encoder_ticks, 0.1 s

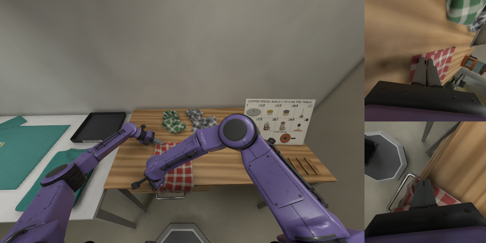R joints 103 -14 51 92 -66 -40 150, 344 154 868, -1 24 -97, 69 71 17, 2. L joints 56 37 109 61 -44 -72 -153, 596 148 871, 4 -73 -69, 3 -69 73, 6. Torso joints 824. Base. Head 0 45. Camera 131 0 1544, 71 0 -71, 0 -100 0
3223,1891,2631,3098,1297,1590,3760,2,2685,2468,3291,2746,1543,1229,303,6,824,0,0,2048,2049,2561

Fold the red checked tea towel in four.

3218,1894,2632,3098,1300,1589,3753,1,2688,2463,3292,2739,1545,1225,304,0,824,0,0,2048,2050,2561
